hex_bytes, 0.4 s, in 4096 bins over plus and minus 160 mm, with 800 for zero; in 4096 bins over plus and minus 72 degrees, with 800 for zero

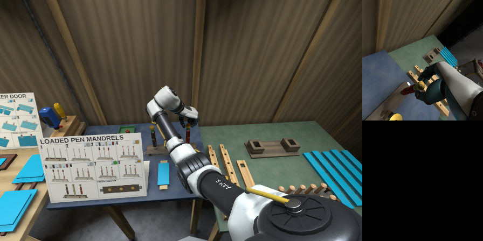R 35 553 592, -1 100 0, 94 1 35, 25, tips 16 26 125, 24 66 125, 6 66 126, -10 43 56, -22 42 51. Base. Head -33 41. Camera 1557, 0 66 75, 100 0 0

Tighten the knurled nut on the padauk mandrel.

8048077FD7FF80532FB347F18167F27FF8107FF8017FA7F18027E983D80B7E2865800800800800800
